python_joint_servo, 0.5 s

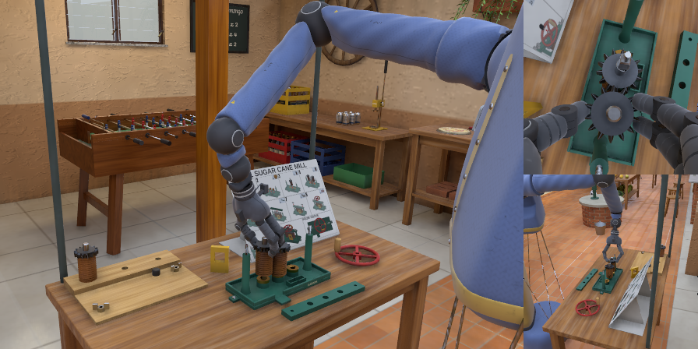R joints 103 31 -136 108 -74 3 1, 640 -341 144, -18 -38 -91, -94 34 5, 50, tips 0 -36 176, 15 34 178, -15 38 178. Torso joints 855. Base. Camera 220 802 685, 34 -90 -27, -93 -36 3
arm.servo_j([1.804, 0.535, -2.372, 1.883, -1.293, 0.051, 0.017])
arm.gripper.move(0.050)
arm.move_thumb(0.000, -0.036, 0.176)
arm.move_index(0.015, 0.034, 0.178)
arm.move_middle(-0.015, 0.038, 0.178)
torso.move(0.855)
base.move(0.000, 0.000, 0.000)

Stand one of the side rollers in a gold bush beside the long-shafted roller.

arm.servo_j([1.786, 0.531, -2.373, 1.872, -1.286, 0.040, 0.016])
arm.gripper.move(0.035)
arm.move_thumb(0.000, -0.007, 0.166)
arm.move_index(0.015, 0.014, 0.172)
arm.move_middle(-0.015, 0.010, 0.169)
base.move(0.000, 0.000, -0.001)
